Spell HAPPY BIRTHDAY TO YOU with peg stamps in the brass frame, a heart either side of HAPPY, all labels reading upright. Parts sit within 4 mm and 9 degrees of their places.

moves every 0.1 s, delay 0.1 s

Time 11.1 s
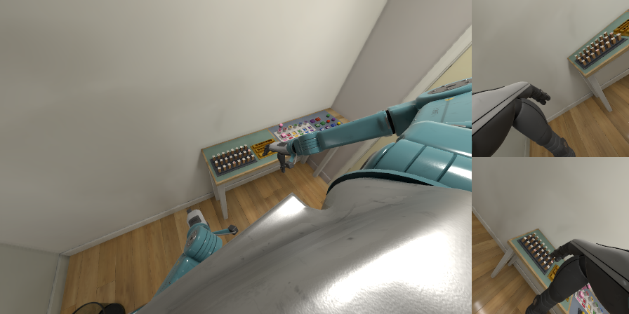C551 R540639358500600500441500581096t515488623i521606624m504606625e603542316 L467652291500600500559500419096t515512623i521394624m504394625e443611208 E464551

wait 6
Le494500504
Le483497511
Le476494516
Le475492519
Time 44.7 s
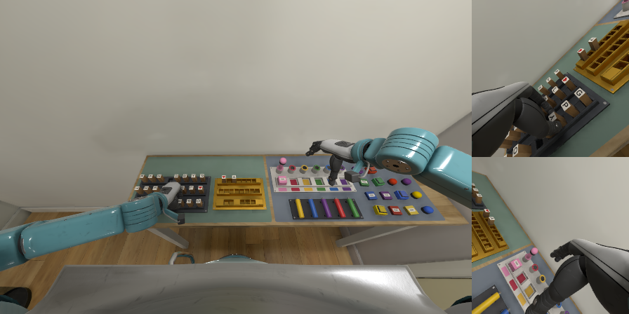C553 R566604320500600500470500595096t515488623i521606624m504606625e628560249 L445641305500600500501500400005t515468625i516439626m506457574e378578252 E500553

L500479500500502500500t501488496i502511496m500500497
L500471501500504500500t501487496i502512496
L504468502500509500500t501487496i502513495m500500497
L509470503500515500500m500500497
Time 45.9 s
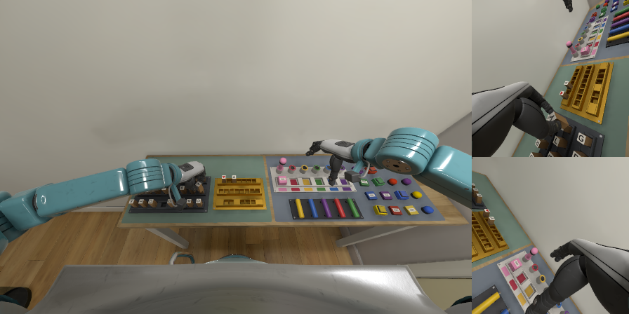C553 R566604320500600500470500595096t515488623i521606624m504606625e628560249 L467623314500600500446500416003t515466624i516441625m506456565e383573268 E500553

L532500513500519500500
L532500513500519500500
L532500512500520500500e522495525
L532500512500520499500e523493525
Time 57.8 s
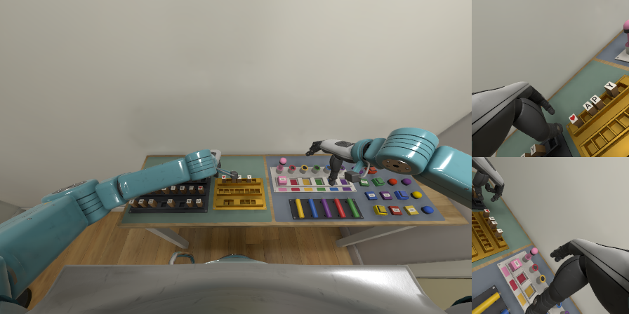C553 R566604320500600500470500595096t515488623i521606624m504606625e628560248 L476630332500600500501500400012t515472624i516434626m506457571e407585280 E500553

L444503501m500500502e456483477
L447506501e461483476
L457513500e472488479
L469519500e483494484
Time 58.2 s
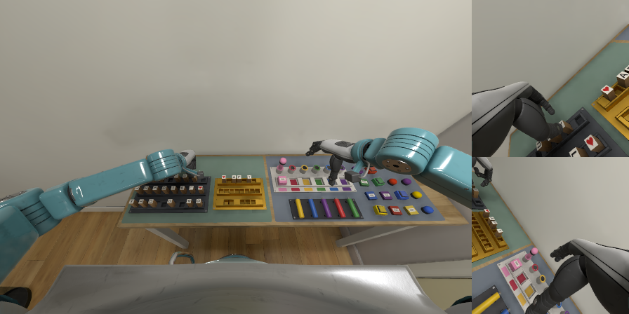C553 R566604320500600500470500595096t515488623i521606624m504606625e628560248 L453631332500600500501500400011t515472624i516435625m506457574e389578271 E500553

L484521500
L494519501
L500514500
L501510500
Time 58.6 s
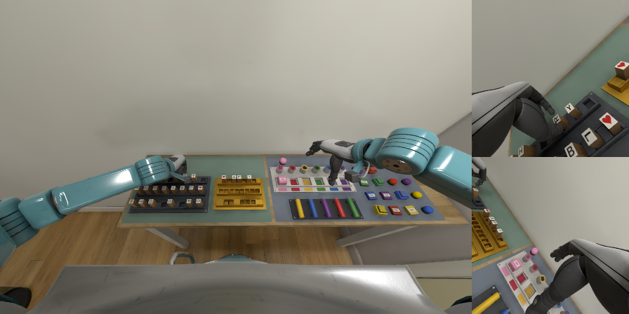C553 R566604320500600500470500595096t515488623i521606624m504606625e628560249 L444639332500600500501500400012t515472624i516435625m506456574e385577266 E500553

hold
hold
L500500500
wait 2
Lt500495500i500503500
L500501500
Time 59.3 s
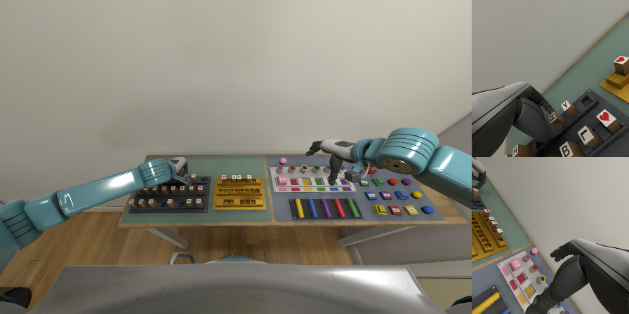C553 R566604320500600500470500595096t515488623i521606624m504606625e628560249 L444642332500600500501500400012t515472624i516435625m506456574e386578266 E500553

Lt500495500i500503500
L500499500t500495500i500504500
L500493500t500495500
L500488500t500499500i499500500
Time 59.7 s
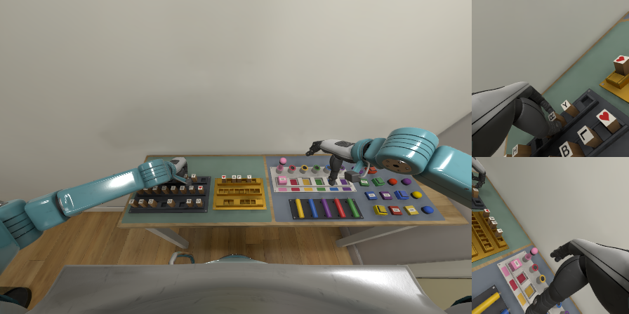C553 R566604320500600500470500595096t515488623i521606624m504606625e628560249 L444642332500600500501500400005t515467625i516438625m506456574e386579266 E500553

L500482500500501500500t500495498i500504498m500500499
L500477500500503500500t501491497i502510497m500500497
L500474500500509500500t501488496i502512496
L501474500500515500500t501488496m500500497
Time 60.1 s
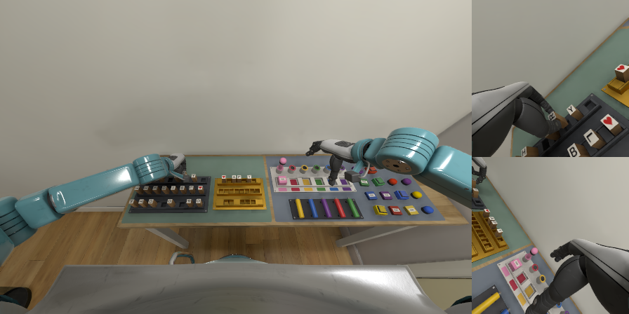C553 R566604320500600500470500595096t515488623i521606624m504606625e628560249 L444635332500600500499500400003t515465624i515439625m506456573e384576266 E500553

L508477498500518500500t501487496i502512497m500500497
L515482496500519500500i502512496m500500497
L521488494500519500500t501488496m500500497
L524492494500519500500m500500497e502493509
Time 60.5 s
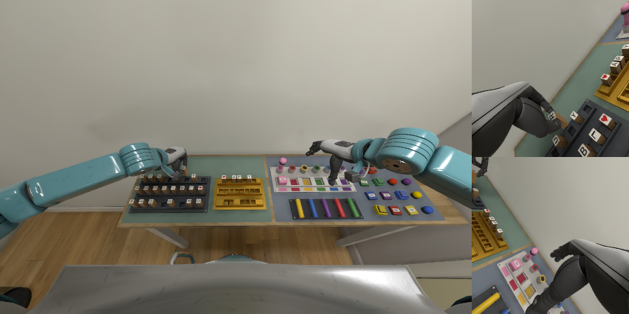C553 R566604320500600500470500595096t515488623i521606624m504606625e628560249 L447625332500600500475500403002t515465624i516439625m506456569e380570267 E500553

L525496493499519500500
L525498493499519500500m500500497
L525499493500519499500
L525499493500520499500m500500497
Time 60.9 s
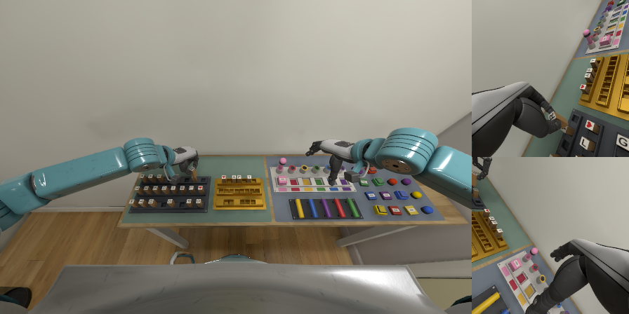C553 R566604320500600500470500595096t515488623i521606624m504606625e628560249 L458623329499600500450500414002t515465624i516440625m506456566e382568271 E500553

L525500494500519500500
L525500494500519500500
L525500493500519500500
L525500493500519500500
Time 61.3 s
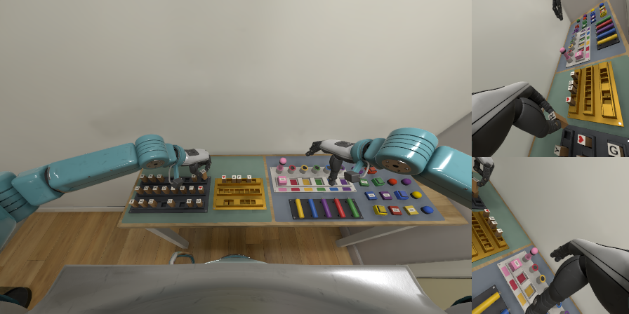C553 R566604320500600500470500595096t515488623i521606624m504606625e628560249 L468623326500600500427500431002t515465624i516439625m506456563e386569276 E500553

L526500493500519500500
L525500493500519500500
L525501493500519500500
L525503493499519499500
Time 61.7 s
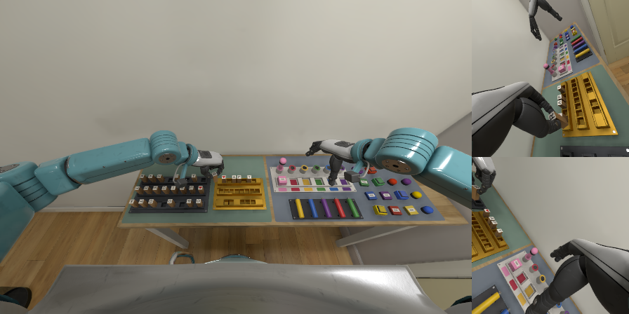C553 R566604320500600500470500595096t515488623i521606624m504606625e628560249 L479623323500600501411500454002t515465624i516439625m506456563e392568282 E500553

L525505494500520499500
L523508494500520500500
L519513495500518500500
L514518497500516500500
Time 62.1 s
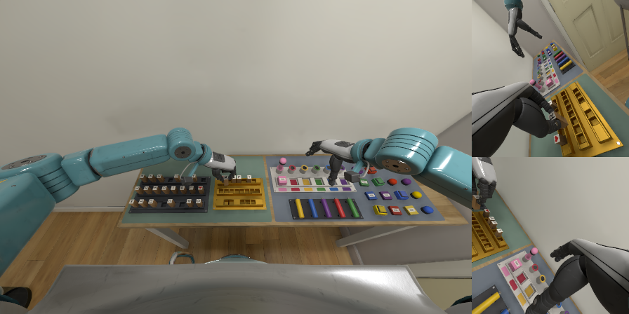C553 R566604320500600500470500595096t515488623i521606624m504606625e628560249 L489625320500600500402500481002t515465624i516439625m506456563e401569288 E500553

L507522498500512500500
L502523499500507500500e508506501
L500518499
L499511500
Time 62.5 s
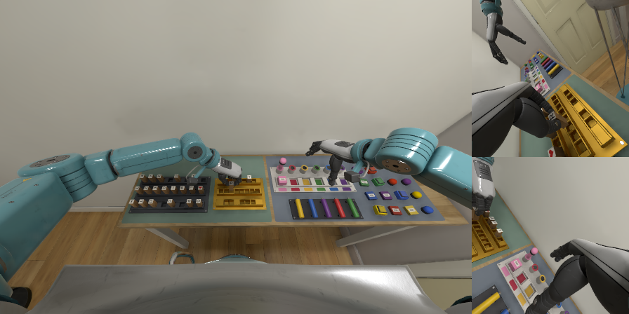C553 R566604320500600500470500595096t515488623i521606624m504606625e628560249 L493634319500600500400500498002t515465624i516439625m506456563e407572290 E500553

hold
L500501500
hold
hold
L500503501
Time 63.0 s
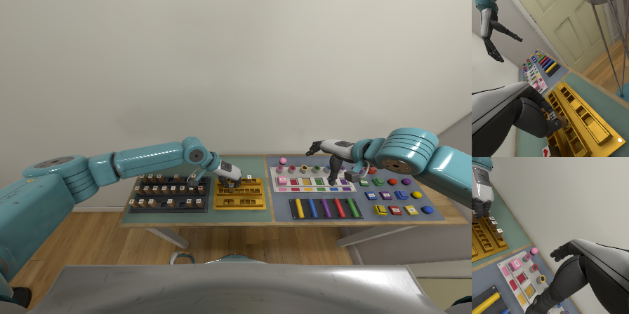C553 R566604320500600500470500595096t515488623i521606624m504606625e628560249 L493636319500600500400500499002t515465624i516439625m506456563e407573290 E500553

L501506502
L501509501
L500510500
L500509500
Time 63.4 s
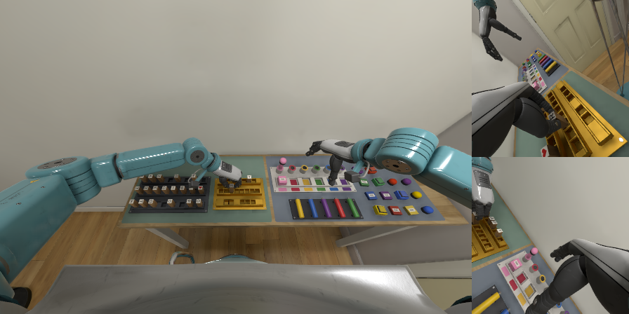C553 R566604320500600500470500595096t515488623i521606624m504606625e628560249 L493639320500600500400500499002t515465624i516439625m506456563e408574289 E500553

L500508500
hold
L500502500
hold
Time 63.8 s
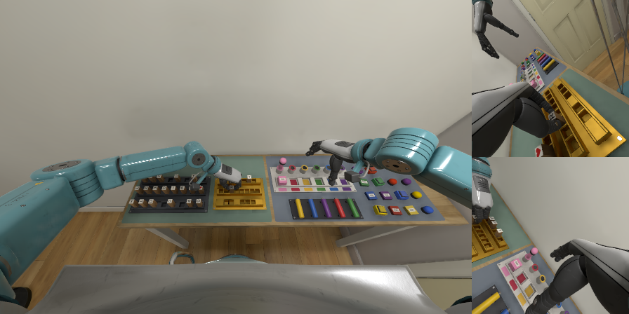C553 R566604320500600500470500595096t515488623i521606624m504606625e628560249 L493642320500600500400500499002t515465624i516439625m506456563e409576289 E500553

hold
Lt501494498i500506498
L500501500t500499500i500501500
L500500500t500501500i500499500
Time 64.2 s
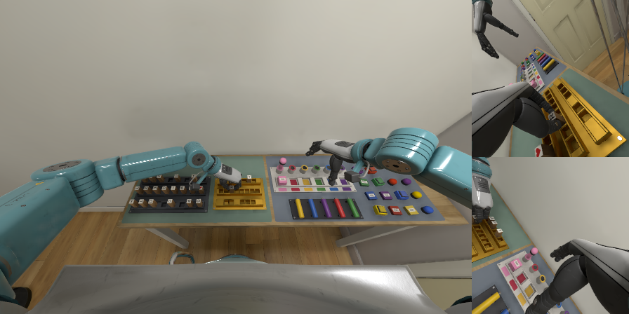C553 R566604320500600500470500595096t515488623i521606624m504606625e628560249 L493642320500600500400500499003t515466624i516439625m506456563e409576289 E500553

L500498500t500501500i501498500
L500494501t500502500i500498500
L499488500t500503500i500497500
L493479498
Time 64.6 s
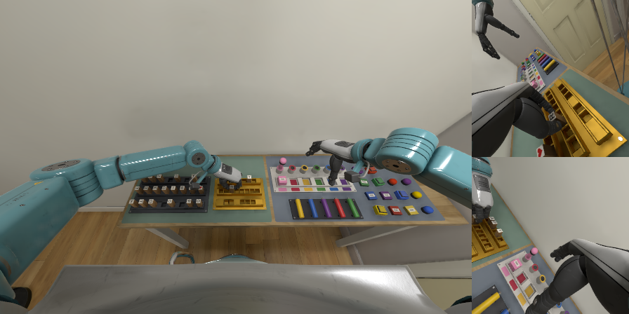C553 R566604320500600500470500595096t515488623i521606624m504606625e628560249 L493640320500600500400500499006t515468624i516437625m506456563e409575289 E500553

L485474495t500503500i500499500m500501504
L471478489m500500506
L458486484t500502500i499500500m500499507
L450494482m500500506
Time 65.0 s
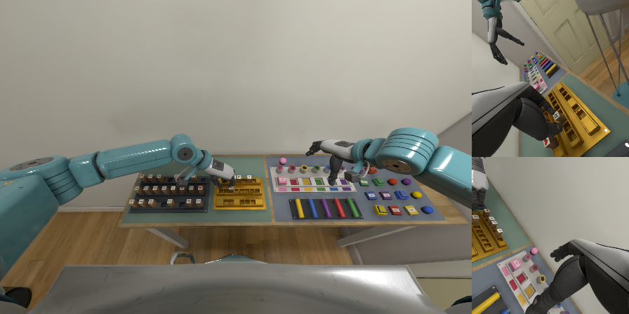C553 R565604320500600500470500595096t515488623i521606624m504606625e628560248 L484631317500600500400500499010t515471624i516435625m506457568e400571287 E500553

L448499482m500500505e459485471
L449503481
L452506482m500500502
L462513486
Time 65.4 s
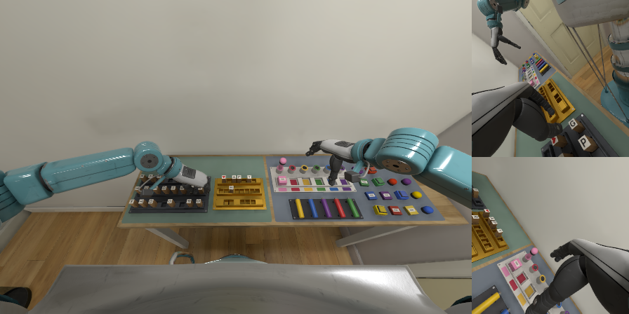C553 R566604320500600500470500595096t515488623i521606624m504606625e628560248 L463631309500600500400500499011t515471624i515435625m506457573e383565275 E500553

L473520491
L486522495
L496518499
L500513500
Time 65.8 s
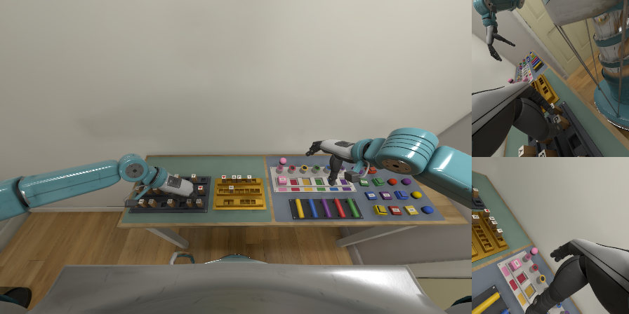C553 R566604320500600500470500595096t515488623i521606624m504606625e628560249 L453639305500600500400500499011t515472624i515435625m507457574e377564267 E500553

L500509500
L500505500
hold
hold
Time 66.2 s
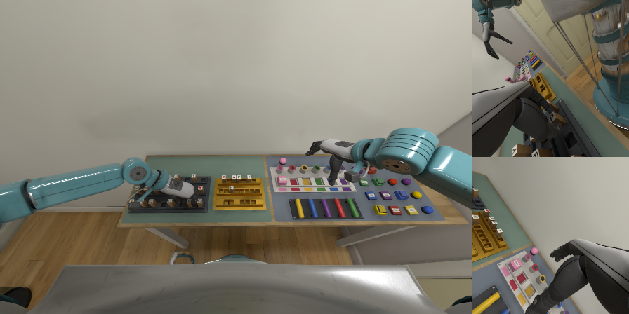C553 R566604320500600500470500595096t515488623i521606624m504606625e628560249 L453642305500600500400500499011t515472624i515435625m507457574e378566267 E500553

hold
Lt500495500i500504500
L500501500
L500500500t500495500i500505500
L500498500t500495500i500505500
